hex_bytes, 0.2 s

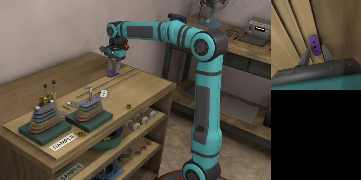R -43 729 1598, 0 100 0, -81 0 59, 40. Camera 772, 5 47 88, 99 -10 0

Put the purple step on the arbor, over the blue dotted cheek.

8007FD865800800800A2E
